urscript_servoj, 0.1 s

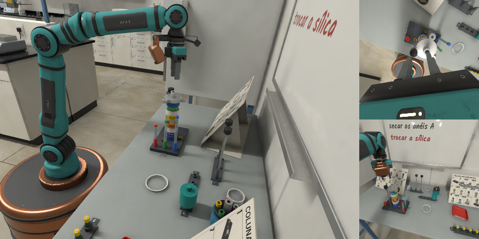R joints -3 5 76 -1 98 152, 697 30 316, 2 -2 -100, 51 -86 3, 36. Camera 855 -831 588, -12 87 -49, 98 18 7
servoj([-0.0528, 0.0848, 1.3221, -0.0196, 1.7119, 2.6527])
rq_move(170)

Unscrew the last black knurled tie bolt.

servoj([-0.0690, 0.0546, 1.4066, -0.0012, 1.6762, 2.8242])
